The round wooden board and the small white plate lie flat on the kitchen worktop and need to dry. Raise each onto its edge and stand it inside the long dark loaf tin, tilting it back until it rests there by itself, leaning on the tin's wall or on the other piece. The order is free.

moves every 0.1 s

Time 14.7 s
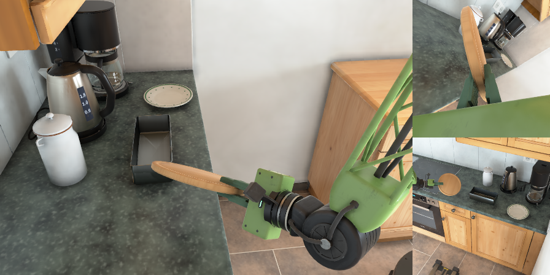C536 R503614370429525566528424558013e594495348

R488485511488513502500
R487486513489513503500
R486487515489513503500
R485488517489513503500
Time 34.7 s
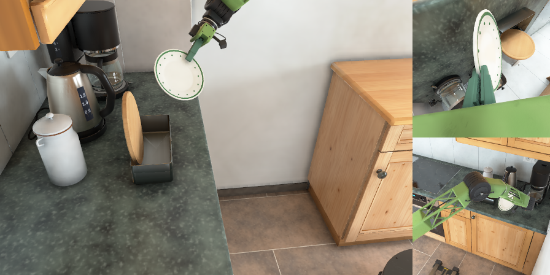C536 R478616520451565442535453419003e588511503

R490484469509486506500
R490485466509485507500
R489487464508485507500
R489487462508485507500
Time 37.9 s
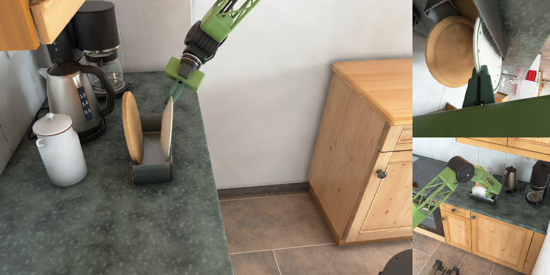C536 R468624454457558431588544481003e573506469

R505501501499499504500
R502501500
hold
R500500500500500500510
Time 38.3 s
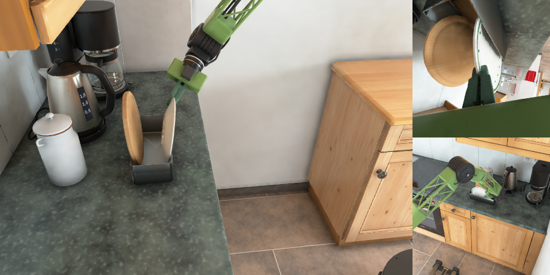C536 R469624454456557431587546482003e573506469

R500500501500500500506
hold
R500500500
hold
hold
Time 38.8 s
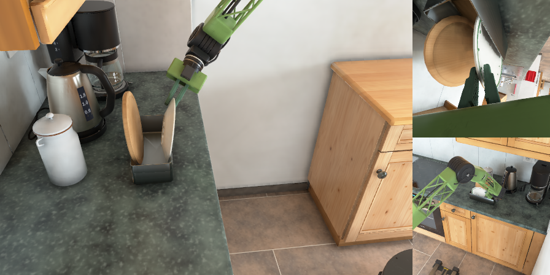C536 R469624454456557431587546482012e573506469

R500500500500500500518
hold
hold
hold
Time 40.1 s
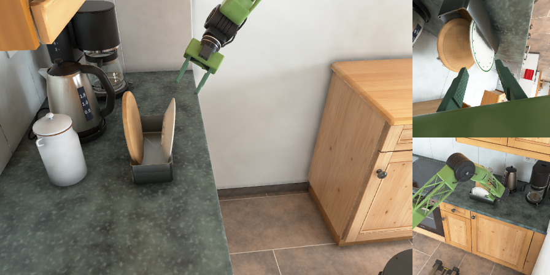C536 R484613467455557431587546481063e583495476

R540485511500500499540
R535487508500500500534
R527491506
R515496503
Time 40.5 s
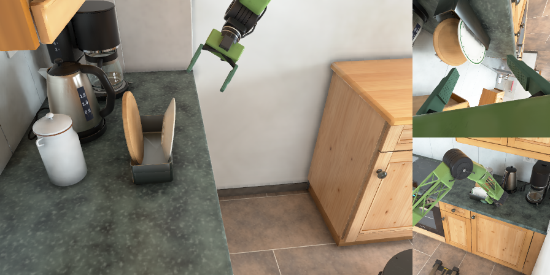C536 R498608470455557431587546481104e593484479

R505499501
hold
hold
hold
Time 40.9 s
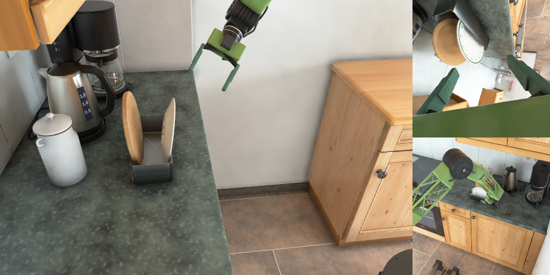C536 R498608471455557431587546481104e593483480

hold
hold
hold
hold
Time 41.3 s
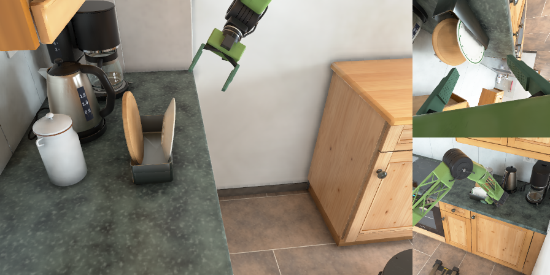C536 R498608470455557431587546481104e593483480

hold
hold
hold
hold
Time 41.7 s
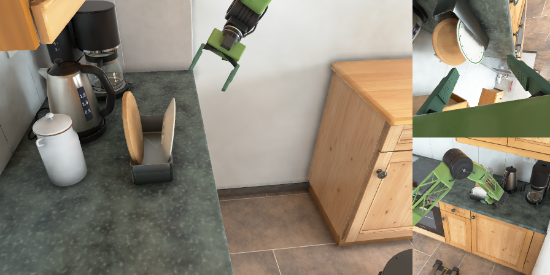C536 R498608470455557431587546481104e593483480

done
